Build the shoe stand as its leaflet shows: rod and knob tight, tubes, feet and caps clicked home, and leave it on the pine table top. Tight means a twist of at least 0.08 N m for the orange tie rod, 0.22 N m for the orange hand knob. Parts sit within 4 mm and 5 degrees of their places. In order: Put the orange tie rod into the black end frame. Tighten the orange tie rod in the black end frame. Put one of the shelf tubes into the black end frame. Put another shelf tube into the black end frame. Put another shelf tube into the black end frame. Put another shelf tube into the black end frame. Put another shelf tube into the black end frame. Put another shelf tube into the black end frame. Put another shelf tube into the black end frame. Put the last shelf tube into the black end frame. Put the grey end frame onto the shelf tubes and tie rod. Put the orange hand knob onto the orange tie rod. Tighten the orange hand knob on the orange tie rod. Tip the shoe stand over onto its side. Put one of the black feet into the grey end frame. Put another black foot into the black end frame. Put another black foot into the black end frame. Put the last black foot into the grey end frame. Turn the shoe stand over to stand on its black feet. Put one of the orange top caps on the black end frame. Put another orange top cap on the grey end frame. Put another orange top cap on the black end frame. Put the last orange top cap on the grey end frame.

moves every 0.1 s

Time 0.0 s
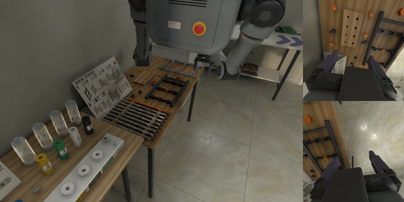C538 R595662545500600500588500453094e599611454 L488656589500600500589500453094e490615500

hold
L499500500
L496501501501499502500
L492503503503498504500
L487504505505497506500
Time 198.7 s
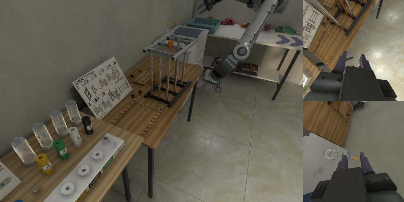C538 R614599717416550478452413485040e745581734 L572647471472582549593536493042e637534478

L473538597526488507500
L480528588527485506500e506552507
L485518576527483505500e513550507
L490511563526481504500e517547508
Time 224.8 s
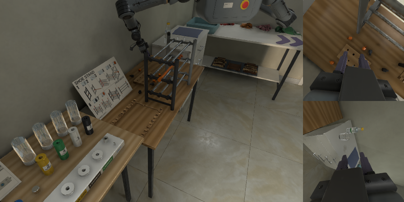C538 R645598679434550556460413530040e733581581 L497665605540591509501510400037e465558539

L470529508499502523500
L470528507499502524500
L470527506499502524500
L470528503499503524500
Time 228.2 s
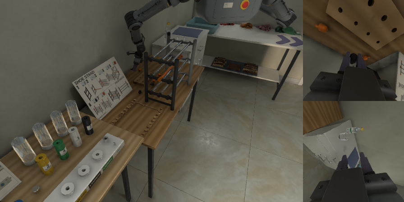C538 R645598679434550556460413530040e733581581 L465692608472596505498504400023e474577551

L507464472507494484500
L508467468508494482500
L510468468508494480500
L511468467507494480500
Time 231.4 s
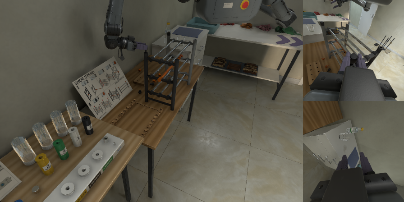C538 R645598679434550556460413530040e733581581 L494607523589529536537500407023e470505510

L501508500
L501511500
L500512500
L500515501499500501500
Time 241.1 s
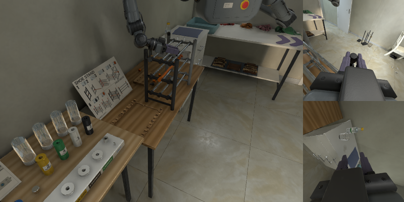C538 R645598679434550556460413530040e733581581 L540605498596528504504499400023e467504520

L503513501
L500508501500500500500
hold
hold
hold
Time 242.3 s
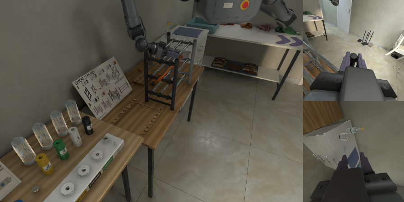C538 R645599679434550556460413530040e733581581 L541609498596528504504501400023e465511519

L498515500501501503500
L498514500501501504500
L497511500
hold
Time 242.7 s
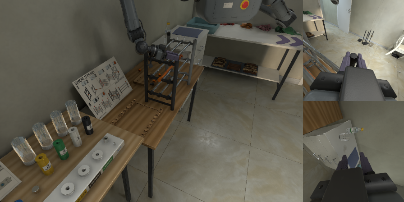C538 R645599679434550556460413530040e733581581 L541613498596527504504501400023e464514519

hold
L499505500501501503500
L500501499500500501514
L500500499500500500500
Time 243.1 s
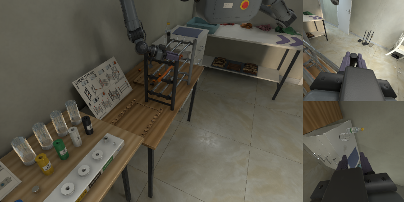C538 R645599679434550556460413530040e733581581 L541613498596527504504501400023e464515519

hold
hold
hold
hold
hold
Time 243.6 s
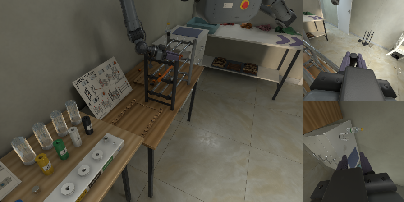C538 R645598679434550556460413530040e733581581 L541613498596527504504501400023e464515519

hold
hold
hold
hold
hold
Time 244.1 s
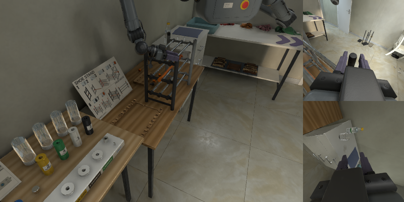C538 R645598679434550556460413530040e733581581 L541613498596527504504501400037e464515519

L494489500e504487497
L489479500
L485475500
L483475503500500501500
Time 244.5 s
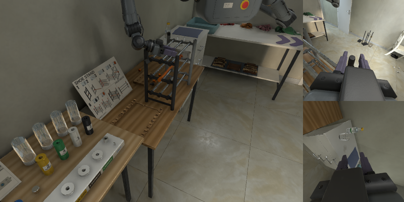C538 R645598679434550556460413530040e733581581 L536606498596527504504501400037e467506519

L479483514500500505500
L475493525499500509500
L471504536499500513500
L469512544500500516500
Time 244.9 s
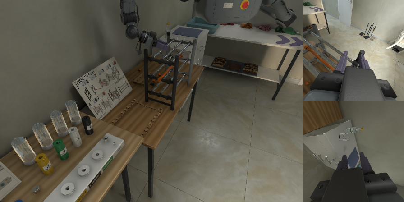C538 R645598679434550556460413530040e733581581 L524603511590543503503501400037e473491519

L469517547500499517500
L470521547499499517500
L472524547499499517500
L473527547499500517500
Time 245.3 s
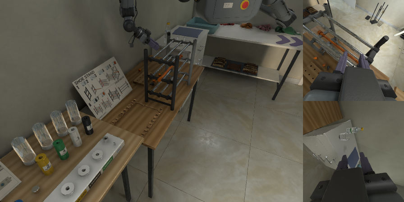C538 R645598679434550556460413530040e733581581 L511612532576565503504501400037e477488515

L475529546500500517500
L476531545500500517500
L479534544499500517500
L482537543499499516500
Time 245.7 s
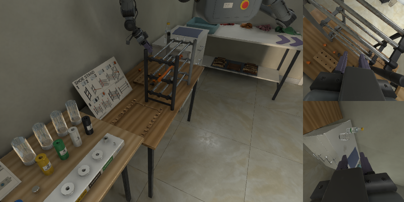C538 R645598679434550556460413530040e733581581 L501627552557582502503501400037e471497516

L486541540500499515500
L490545537500500515500
L496548533499500515500
L500550529499500514500
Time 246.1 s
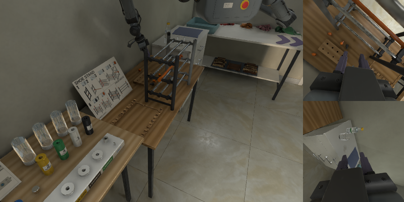C538 R645598679434550556460413530040e733581581 L498647568538592502504501400037e463518522

L504553523499501513500
L508554518500501513500
L511553514500501514500
L512553510499501515500
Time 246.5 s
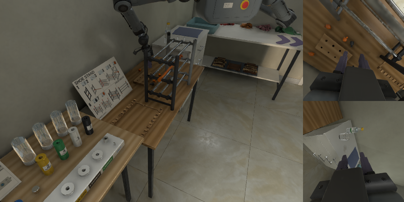C538 R645599679434550556460413530040e733581581 L501671576519598501502501400037e462546529

L513553507499501515500
L513552504500501515500e517553516
L512549502500501515500
L510543501499501513500
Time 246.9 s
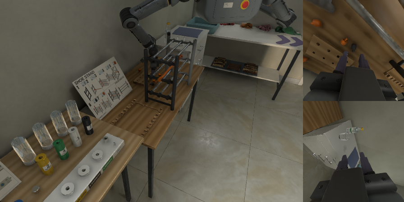C538 R645598679434550556460413530040e733581581 L507693578497600500501500400037e469570535

L507531499499500508500
L502517499500500504500
L499507499
hold
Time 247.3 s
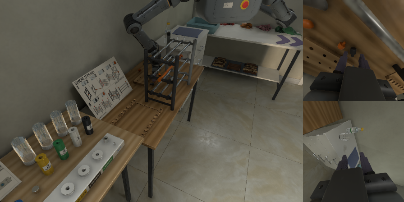C538 R645598679434550556460413530040e733581581 L508700578491600500501500400037e474578537

hold
hold
hold
L500511500500496501500
L499522501500492501500
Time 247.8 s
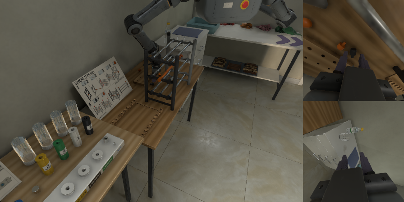C538 R645599679434550556460413530040e733581581 L508704578491600499505500400037e475579538

L500524501500493500500
L498521501
L498516500
L499510499500500500463
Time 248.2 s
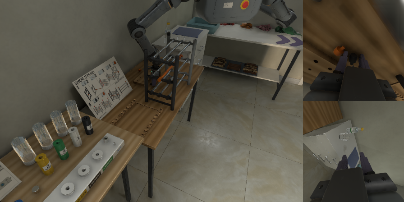C538 R645598679434550556460413530040e733581581 L508712578491600499509500400037e479585539

L499505500
L500502500
L500501500
hold
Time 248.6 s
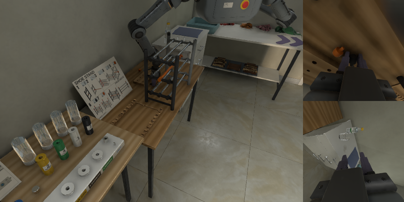C538 R645598679434550556460413530040e733581581 L507713578491600499509500400024e480586539

L500500500
hold
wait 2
L501488500
L501475500
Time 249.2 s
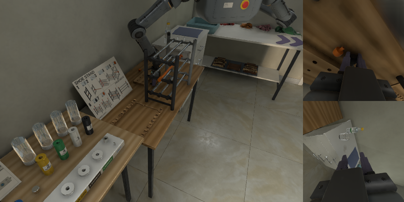C538 R645598679434550556460413530040e733581581 L508711578491600499509500400023e479585539

L500470501501500499500
L501469503502500497500
L501463507504500492500
L501454511506499488500
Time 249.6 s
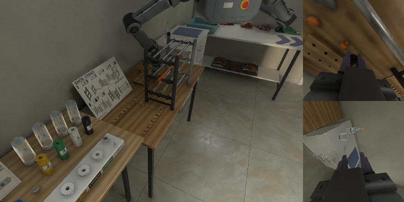C538 R645598679434550556460413530040e733581581 L508698579494600502509502400023e472575535

L501448513507499486500
L502446515508499484500
L502445516509499483500
L502444516508499483500
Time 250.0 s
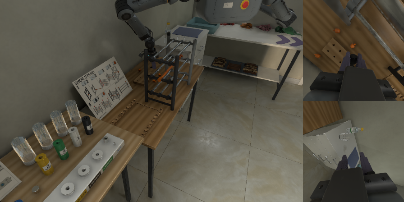C538 R645598679434550556460413530040e733581581 L509672586519597515513512402023e464554530

L502444516508499483500
L503444517508498484500
L502444517508498484500
L502443517508499484500
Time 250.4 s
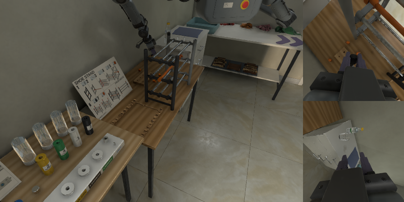C538 R645598679434550556460413530040e733581581 L510647593541587526519519404023e461532526

L502442517507499484500e504461489
L503441517506499484500e506467487
L504440518506498484500
L505440519506498485500
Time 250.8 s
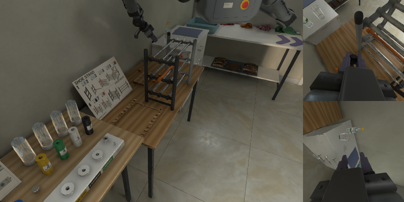C538 R645599679434550556460413530040e733581581 L512621600559573534526523406023e464516521

L507440520505498485500
L511441522504498485500
L517446526504497484500
L522452529503496483500
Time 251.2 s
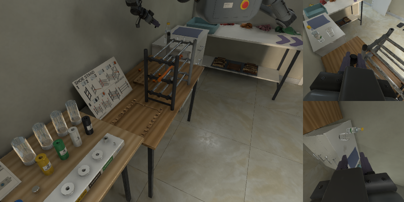C538 R645599679434550556460413530040e733581581 L517595609573556541535522409023e466510516

L523466526502497485500
L520480521501498488500
L512491512501499493500
hold
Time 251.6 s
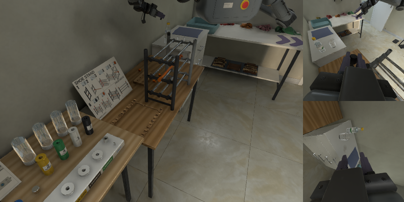C538 R645598679434550556460413530040e733581581 L525585618580541544541516410023e464516518

hold
L499500500
hold
B499496505
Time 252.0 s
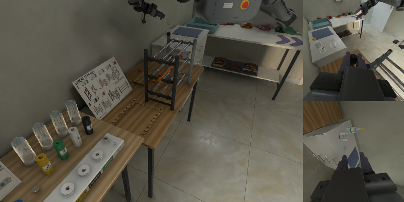C538 R645598679434550556460413530040e733581581 L525585618580541544541517410023e464516518

B497490514
B495482525
B493475534
B492469543
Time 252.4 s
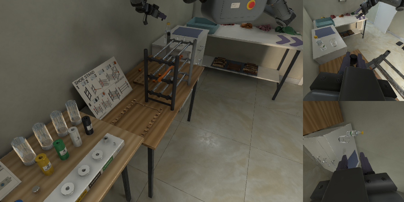C538 R642599681430550552458413527040e737581589 L527585611576541549547517413023e474516507

B490463552
B489458559
B488454565
B488450570
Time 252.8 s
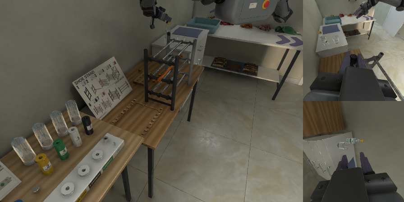C538 R634599684421550536453413518040e745581610 L536585593565541564564517425023e500516483

B488447574
B487444577
B487444578
B487444578
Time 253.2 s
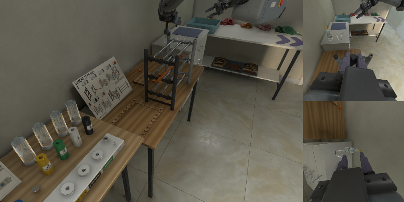C538 R624599686415550517450413507040e749581641 L550585574548541578580517442023e541516459

B487445577
B487447574
B488449571
B489453566
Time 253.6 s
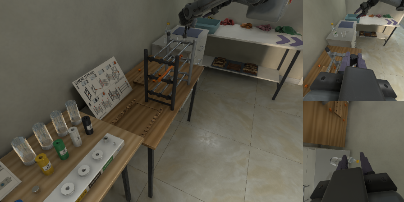C538 R616599686413550499450413497040e746581670 L566585561531541586590517459023e586516446

B489458559
B490463552
B492469544
B493475535
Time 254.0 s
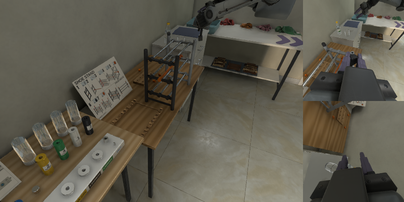C538 R609599685415550485451413488040e740581691 L580585553516541590595517475023e619516443

B495482526
B497489516
hold
hold
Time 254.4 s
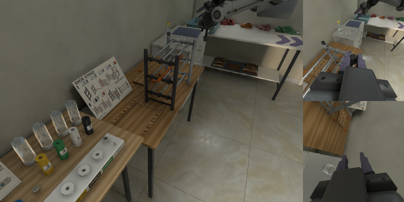C538 R606598684416550480452413486040e737581697 L585585551512541590597517480023e630516443

hold
hold
hold
hold
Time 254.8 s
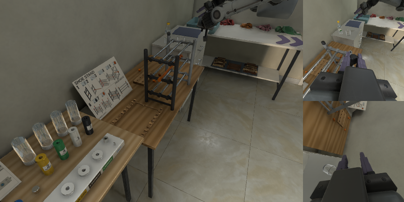C538 R606598684416550480452413486040e737581697 L584585551512541590596517480023e629516443

L499498514505499497500
L498497530510498494500
L497502544515498491500
L496511550517497490500
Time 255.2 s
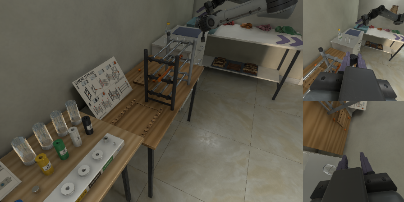C538 R606599684416550480452413486040e737581697 L584586566513524596598509484023e622528444

L498524548517498490500
L498535540515499491500
L499540527510499494500
L500539515505499497500
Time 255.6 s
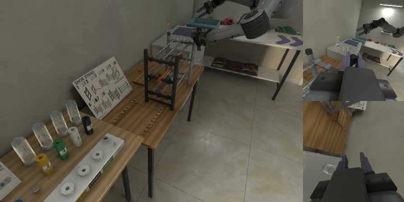C538 R606598684416550481452413486040e737581697 L583601581514504599599500486023e613555454

L500529505
L500517501500500500500
L500507500
L500502500
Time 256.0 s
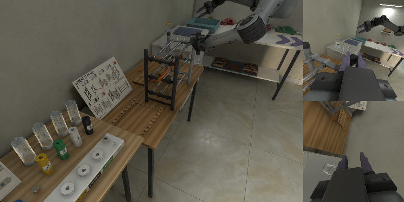C538 R606598684416550480452413486040e737581697 L583607582513503599599500487023e612562457

hold
hold
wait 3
L500503500
L499506499501500499500
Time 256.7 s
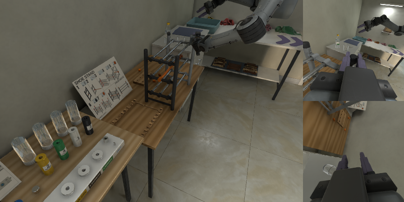C538 R606598684416550480452413486040e737581697 L583608582513503599599500487023e612562457

L499509499
L500510500
L500514500498500499500
L501513500498500499500
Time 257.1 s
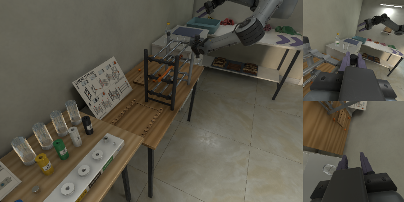C538 R606599684416550480452413486040e737581697 L583612582514502599599499486023e612565459

L501512499497499499500
L502517498495499498500
L502517497
hold
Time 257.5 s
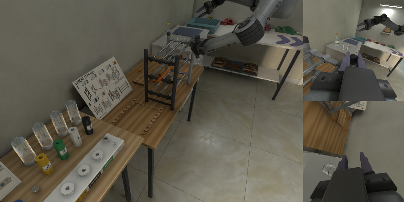C538 R606598684416550480452413486040e738581697 L583613582514502599599499486023e612565459

hold
L501508499497499499500
L500501500500500500514
L500500500
hold
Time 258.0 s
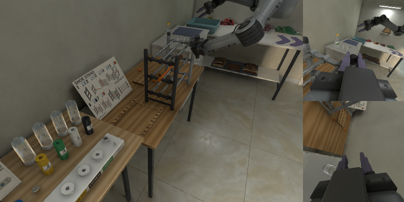C538 R606599684416550480452413486040e737581697 L583612582514501599599499486023e612566459

hold
hold
L500499500
hold
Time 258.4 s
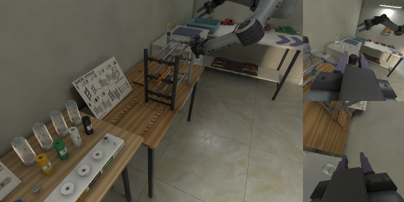C538 R606598684416550480452413486040e737581697 L583612582514501599599499486037e612565459

hold
hold
L499490494
L498481488500500500505
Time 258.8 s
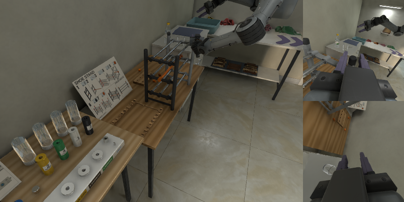C538 R606598684416550480452413486040e737581697 L583609580514501599599499486037e613564458

L498478484
L499481485500499501500
L499495486501495506500
L499511486501491512500
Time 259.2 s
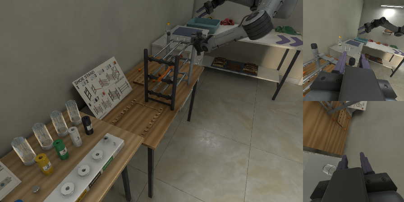C538 R606598684416550480452413486040e738581697 L582605573509502600599505491042e615556453

L498525485501486519500
L496533484500483524500
L494537482498481526500
L490537480496479528500
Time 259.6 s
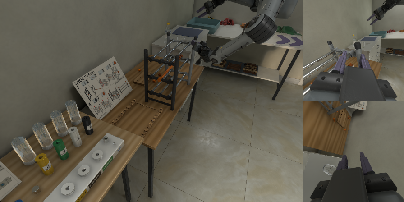C538 R606598684416550480452413486040e737581697 L579619566481501598590541516042e619559451

L487536479493479529500e508521504
L484533479490479529500
L480531478488479528500
L480531477486479526500
